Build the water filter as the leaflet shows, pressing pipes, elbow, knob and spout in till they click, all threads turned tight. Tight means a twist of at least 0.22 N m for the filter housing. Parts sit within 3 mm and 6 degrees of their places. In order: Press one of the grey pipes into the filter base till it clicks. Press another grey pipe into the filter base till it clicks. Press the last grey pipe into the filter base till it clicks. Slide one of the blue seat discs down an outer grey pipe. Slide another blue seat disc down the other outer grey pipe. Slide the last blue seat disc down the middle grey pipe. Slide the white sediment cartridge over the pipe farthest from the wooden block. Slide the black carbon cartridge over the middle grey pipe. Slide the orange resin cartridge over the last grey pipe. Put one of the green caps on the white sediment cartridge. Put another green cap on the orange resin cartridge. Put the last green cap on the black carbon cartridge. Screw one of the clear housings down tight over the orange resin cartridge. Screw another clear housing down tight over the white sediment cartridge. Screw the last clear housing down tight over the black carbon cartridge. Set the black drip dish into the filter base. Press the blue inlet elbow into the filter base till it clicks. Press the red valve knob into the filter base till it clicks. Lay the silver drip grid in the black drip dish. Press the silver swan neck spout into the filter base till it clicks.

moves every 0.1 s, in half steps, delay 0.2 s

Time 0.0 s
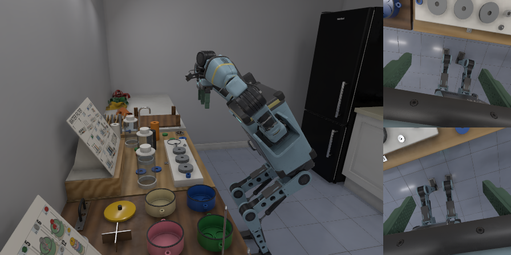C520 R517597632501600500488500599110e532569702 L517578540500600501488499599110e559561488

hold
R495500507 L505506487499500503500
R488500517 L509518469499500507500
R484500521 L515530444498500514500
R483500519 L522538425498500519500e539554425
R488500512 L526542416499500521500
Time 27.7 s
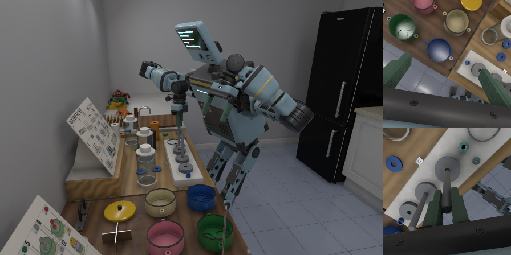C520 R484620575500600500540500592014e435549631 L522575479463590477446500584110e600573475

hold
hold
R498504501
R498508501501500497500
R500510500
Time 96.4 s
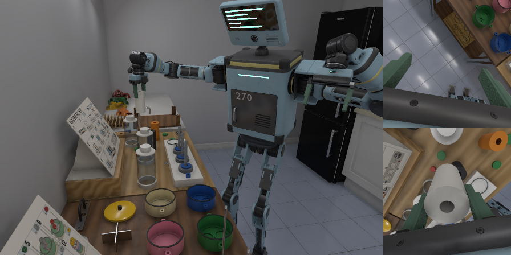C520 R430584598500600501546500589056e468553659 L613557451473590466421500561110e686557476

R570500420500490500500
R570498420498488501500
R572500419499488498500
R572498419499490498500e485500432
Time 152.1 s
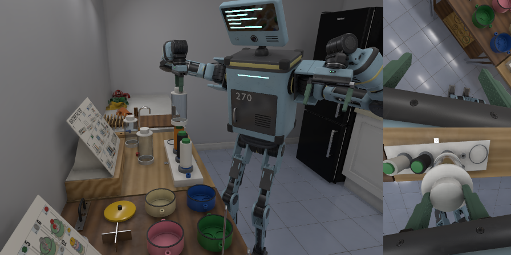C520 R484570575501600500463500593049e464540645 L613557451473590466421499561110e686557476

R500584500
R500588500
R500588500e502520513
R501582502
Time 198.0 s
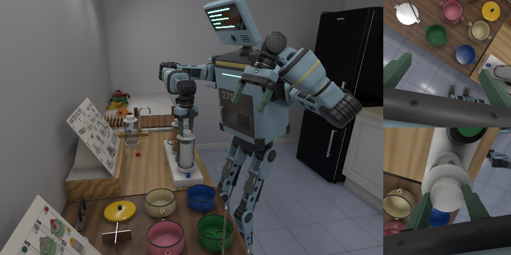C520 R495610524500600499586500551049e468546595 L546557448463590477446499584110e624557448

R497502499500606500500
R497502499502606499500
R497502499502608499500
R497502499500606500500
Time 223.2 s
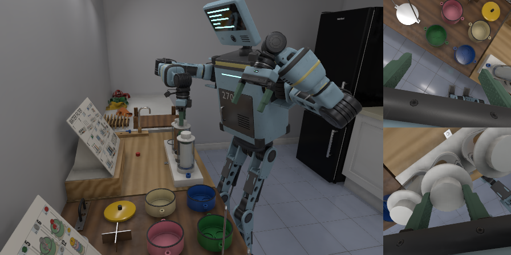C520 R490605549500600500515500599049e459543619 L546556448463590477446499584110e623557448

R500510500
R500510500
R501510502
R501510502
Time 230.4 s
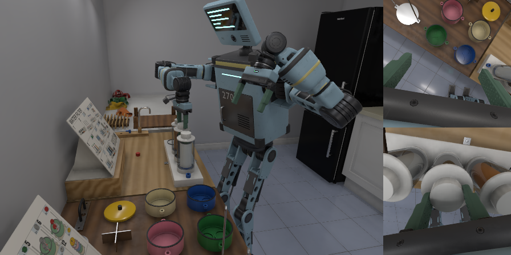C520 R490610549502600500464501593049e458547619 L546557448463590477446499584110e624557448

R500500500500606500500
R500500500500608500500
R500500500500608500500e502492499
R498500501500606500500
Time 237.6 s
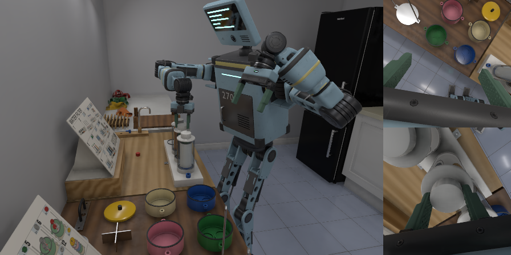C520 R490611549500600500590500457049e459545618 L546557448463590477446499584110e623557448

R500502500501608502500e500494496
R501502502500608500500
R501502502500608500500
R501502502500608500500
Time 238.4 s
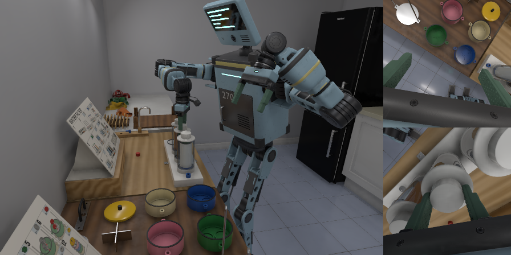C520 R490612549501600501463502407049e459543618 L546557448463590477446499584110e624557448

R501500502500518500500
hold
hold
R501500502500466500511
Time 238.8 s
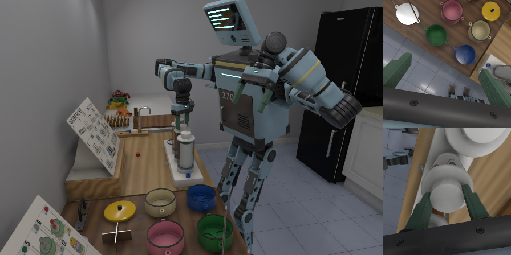C520 R490612549501600501430502428049e459543618 L546557448463590477446499584110e623557448

R501500502500430500500
R500500500500406500500
R497500499500396500500
R497500499500392500500e502498499
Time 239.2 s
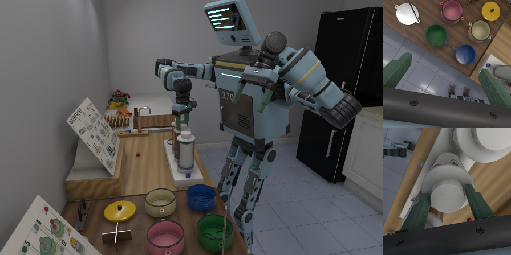C520 R490612550501600502450502413060e459544618 L546557448463590477446499584110e623557448

R500500500500392500500
R502500499500390500500
R500502500500390500500
R499500498500390500500
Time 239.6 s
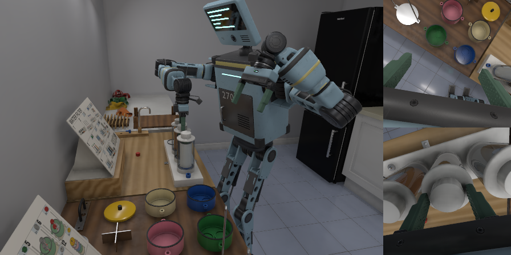C520 R490612549500600501536501407060e459544618 L546556448463590477446499584110e624557448

R500500500500390500500e499498503
R500500500500390500500
R500498500500390500500
R500500500500390500500
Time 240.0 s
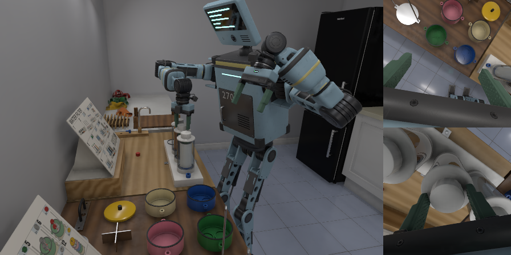C520 R490612549500600500593500463060e459545618 L546557448463590477446499584110e624557448

R500500500500390500500
R500500500500392500500
R500500500500390500500e501498502
R500500500500390500500
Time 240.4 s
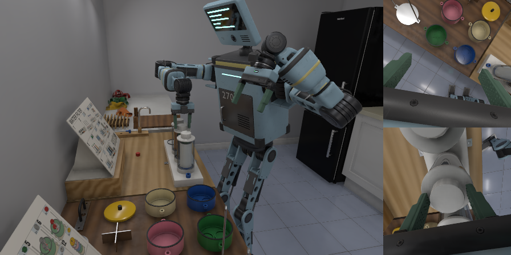C520 R490612549500600500594500533060e459546619 L546557448463590477446499584110e624557448

R502500499500390500500
R500502500502390499500
R500500500502390499500
R500500500500390500500e500498500
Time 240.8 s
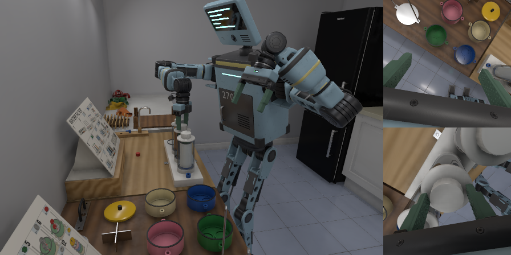C520 R490612549501600499530500595060e459547619 L546557448463590477446499584110e624557448

R500500500500390500500
R500500500500390500500
R501500502500390500500
R501500502500392500500
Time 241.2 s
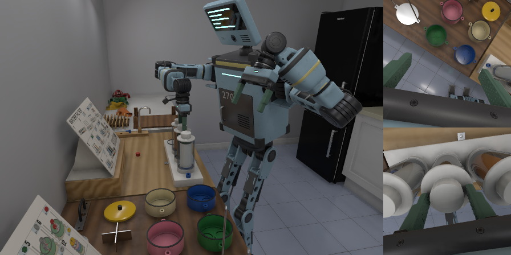C520 R490612549502600500451501587060e459547619 L546557448463590477446499584110e624557448

R500500500502394499500
R499500498502402499500e500496496
R500500500500418500500
R500500500500452500500
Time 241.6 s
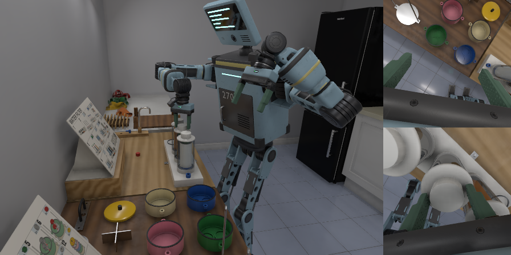C520 R490612550502600501406501534060e459548619 L546557448463590477446499584110e624557448

R500500500500484500500
hold
hold
R500500500500534500482
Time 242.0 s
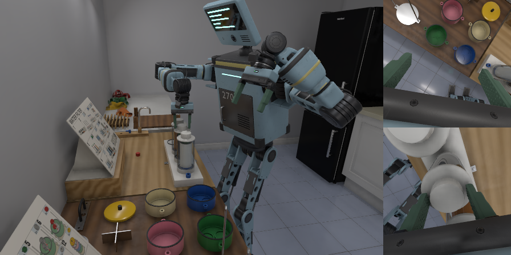C520 R490612549502600502400502496060e459548618 L546556448463590477446499584110e624557448

R500500500500568500500
R500500500500588500500
R500500500500596500500e499494503
R500500500500600500500
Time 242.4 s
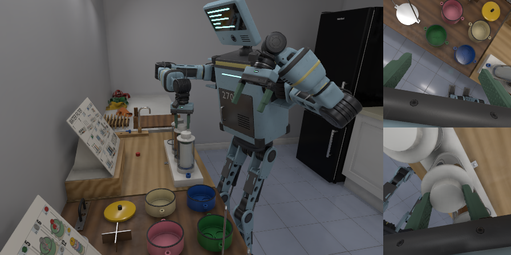C520 R490612549502600501404502528049e458548619 L546557448463590477446499584110e624557448

R500500500500602500500
R500500500500602500504
R500500500500602500500
R500500500500602500500e500492500
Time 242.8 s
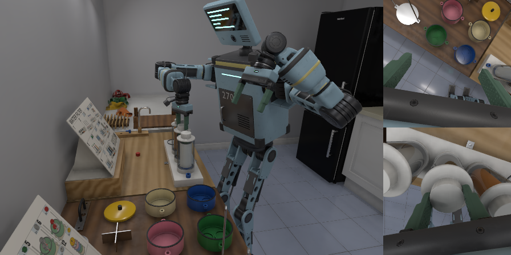C520 R490612549502600500441501581049e458547619 L546557448463590477446499584110e623557448

R500500500500602500500
R500500500500602500500
R500500500501602502500
R500500500501604502500
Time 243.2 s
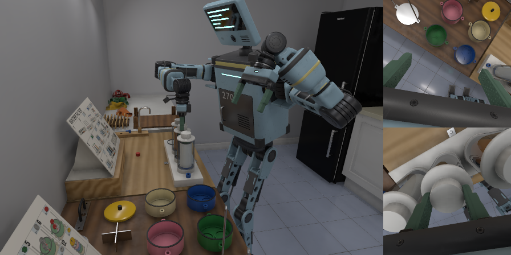C520 R490612549502600500522500597049e458547619 L546557448463590477446499584110e623557448

R500500500500602500500e502492499
R500500500500600500500
R500500500500602500500
R500500500501602502500
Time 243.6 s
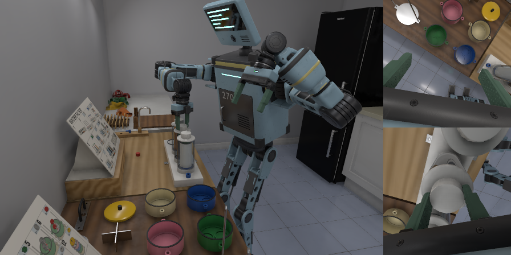C520 R490612549501600499584500555049e459546619 L546556448463590477446499584110e624557448

R500500500501600502500
R500500500500594500500e501494497
R500500500500582500500
R500500500501566502500
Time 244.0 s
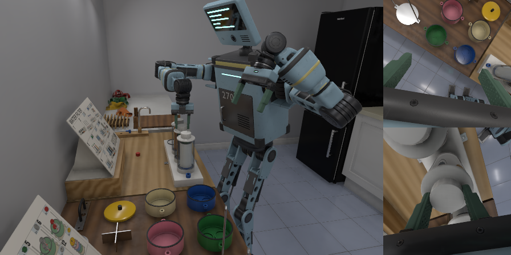C520 R490612549500600500598500483049e459546619 L546557448463590477446499584110e624557448

R500500500501552502500
R500500500501546502500
R500500500501544502500
R501500502501544502500
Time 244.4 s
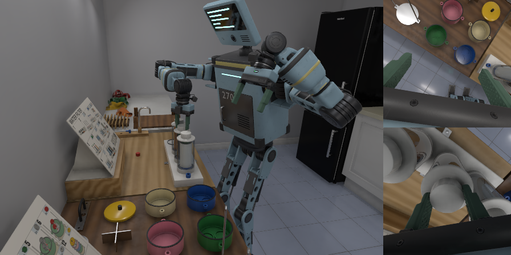C520 R490612549500600500582500443049e459545618 L546557448463590477446499584110e624557448

R501500502501546502500
R500500500501546502500e501492497
R500500500501544502500
R501500502501544502500
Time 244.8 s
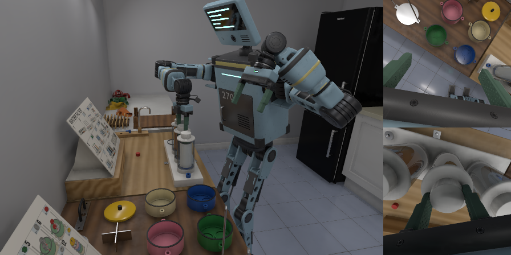C520 R490612549500600501555501416049e459545618 L546557448463590477446499584110e624557448

R501500502500546500500
R501500502500546500500
R501500502500544500500
R500500500500488500500
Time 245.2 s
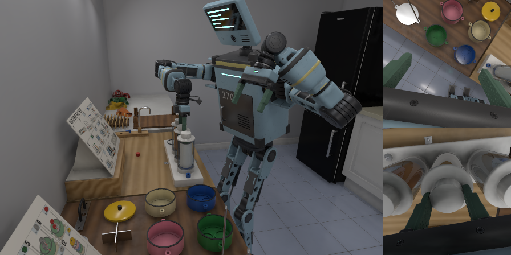C520 R490613549500600501525501403049e459545618 L546557448463590477446499584110e624557448

hold
hold
hold
hold
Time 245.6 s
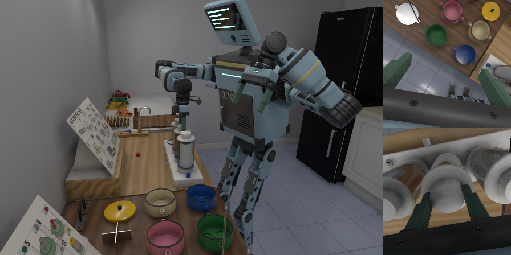C520 R490613549500600501525501403049e459545618 L546557448463590477446499584110e624557448

R501500502500496500521
hold
hold
hold
R499500498500488500500
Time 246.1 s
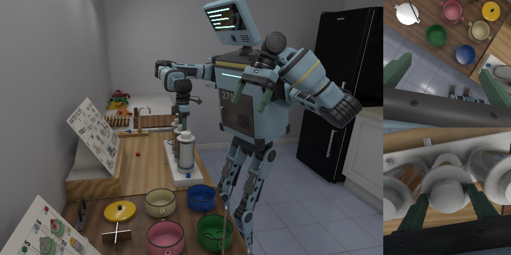C520 R490613550500600501527501404070e459545618 L546557448463590477446499584110e624557448

R499500498500458500500
R500500500500426500500
R500500500500406500500
R500500500501396502500e502496499
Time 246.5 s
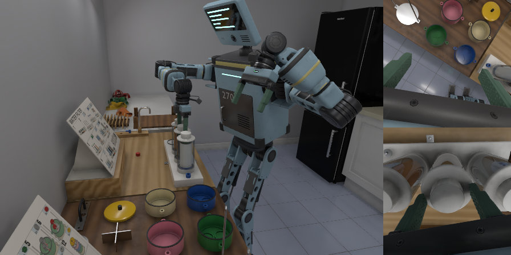C520 R490613549500600501547501412070e459546618 L546557448463590477446499584110e624557448

R500500500501390502500
R500500500503390501500
R500502500502392499500
R500500500500392500500
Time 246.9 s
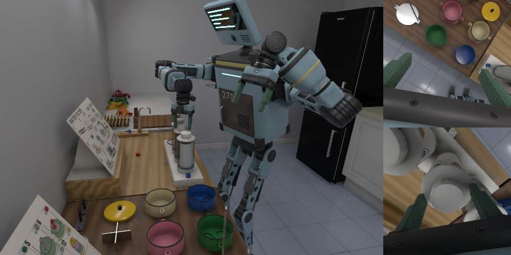C520 R490613549499600501598501480070e459546618 L546557448463590477446499584110e624557448

R500500500500392500500e498496501
R500500500501390502500
R500500500501390502500
R500498500501394502500
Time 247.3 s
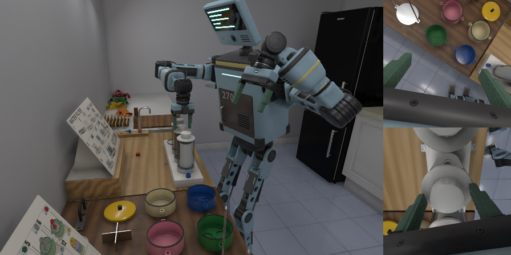C520 R490613549499600500587501549070e459546619 L546557448463590477446500584110e624557448

R500500500502408499500
R500490500502428499500
R500466500500462500500
R494440501501488502525
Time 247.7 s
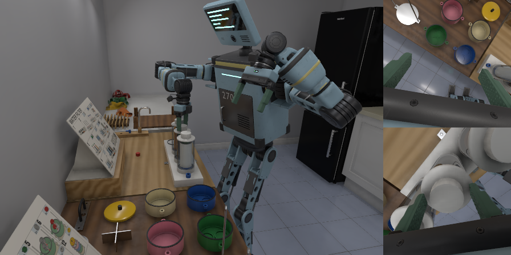C520 R490612549500600499527501596070e458547619 L546557448463590477446499584110e623557448

R473422504502498504500e503450516
R445426511503498505500
R415454517503494510500
R394484520504492513500
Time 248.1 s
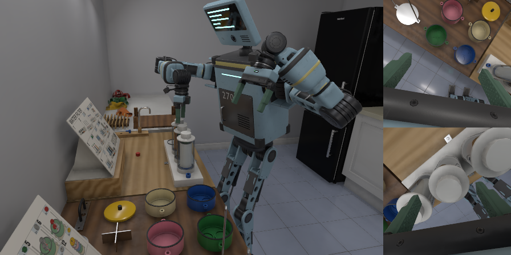C520 R486599550498600499521501598095e459540621 L546556448463590477446499584110e623557448

R387494519503492516500
R384496518503492516500
R386498522503492516500
R388498525503492516500
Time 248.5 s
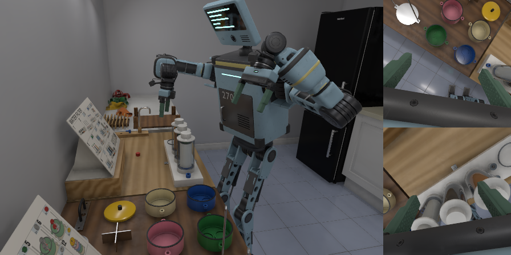C520 R460595554487599501514500599095e458537630 L546557448463590477446499584110e623557448

R388498530502490517500
R391498532502490517500
R392496539502492517500e500498529
R395496544501492515500e501496530
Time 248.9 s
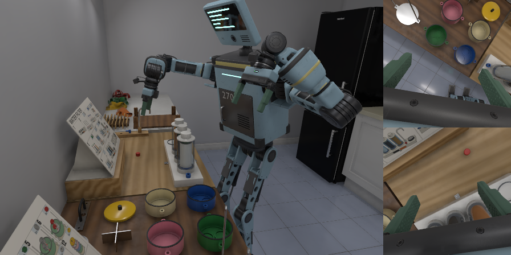C520 R436594560475597502507500600095e458538636 L546557448463590477446499584110e624557448

R397496550501490515500
R398498556502490517500
R403496560502492517500
R406496563501492515500
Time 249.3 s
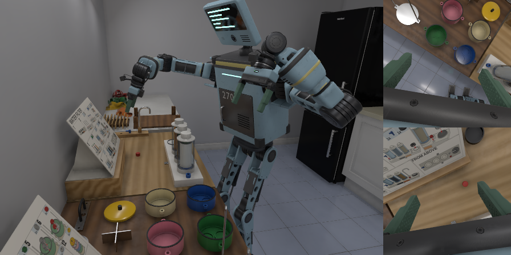C520 R413594571464593500500500600095e458539643 L546557448463590477446499584110e624557448

R411498568501492515500
R412504571499492516500
R416516570499492516500
R420532565501492515500
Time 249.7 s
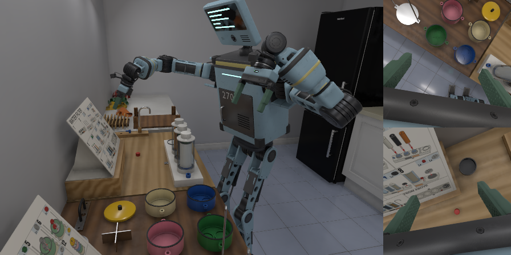C520 R395593583455589498495499600095e458540650 L546557448463590477446499584110e624557448

R429550559500492513500
R438570550499494512500
R454588538500496509500
R469602524498496505500e497538493
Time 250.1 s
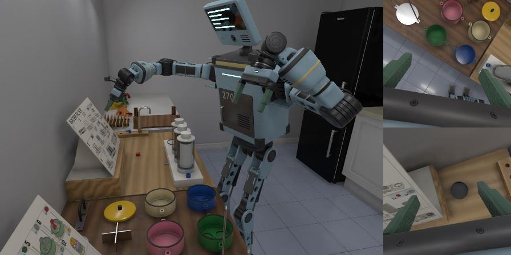C520 R379602597446584495489499599095e459546656 L546557448463590477446499584110e624557448

R483606510
R494610505499500503500
R500612500501500502500
R500610500
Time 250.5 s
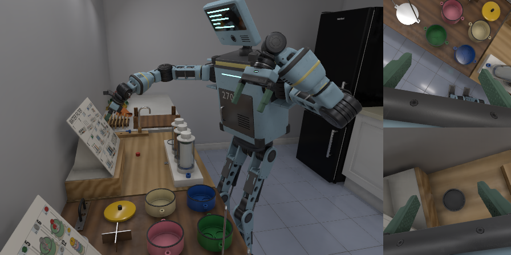C520 R373627602443582493487499599095e459557654 L546557448463590477446499584110e623557448

R499610498
R501598497
R502578499
R500550500
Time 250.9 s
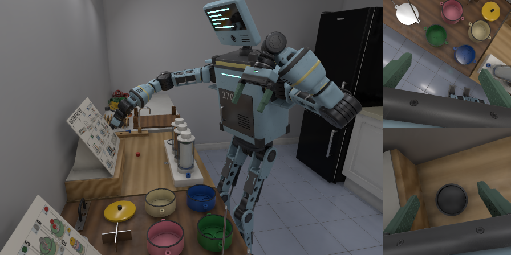C520 R373648602443582494487499599095e459567648 L546556448463590477446500584110e623557448

R500524500
hold
hold
R501518502
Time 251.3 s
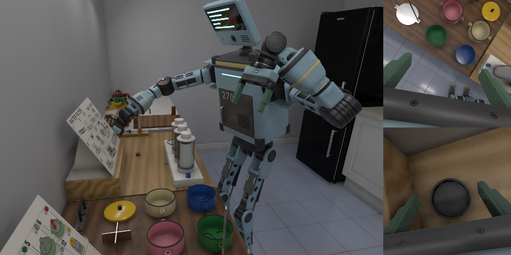C520 R373657602443582493487499599095e460574643 L546556448463590477446499584110e623557448

R501534502
R500542500498498501500
R497534499
R498522501
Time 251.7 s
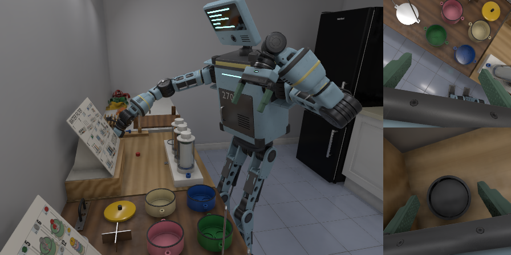C520 R373663602443582493487500599095e461578640 L546557448463590477446499584110e623557448

hold
hold
R500500500499500498477
hold
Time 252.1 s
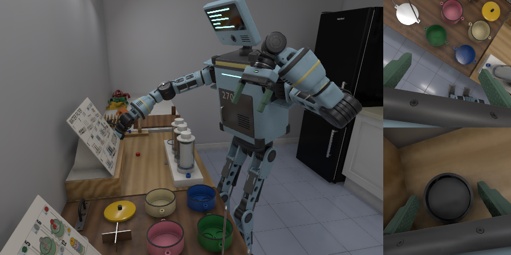C520 R373666602443582492487500599095e462580638 L546556448463590477446499584110e623557448

R502500499500500500500
hold
hold
hold
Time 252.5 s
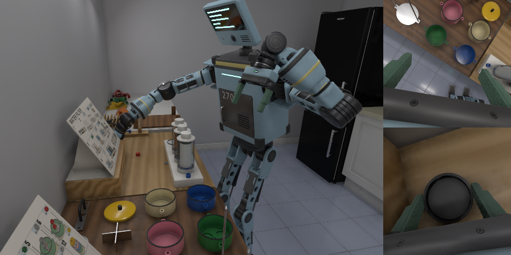C520 R373666602443582492486500599076e461580638 L546557448463590477446499584110e623557448

R501474502
R504450505500504500500
R520442513500516500500
R537452522500528500500
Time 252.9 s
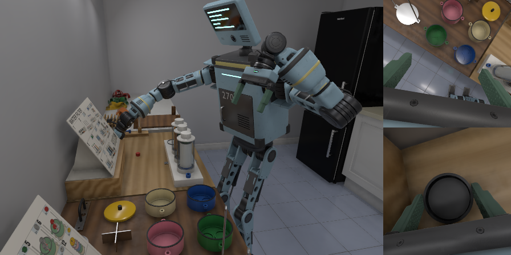C520 R373660602443582493488500599076e460576642 L546557448463590477446499584110e623557448

R545466525500534500500
R549484528499536498500
R551494528499536498500
R551494528500538500500
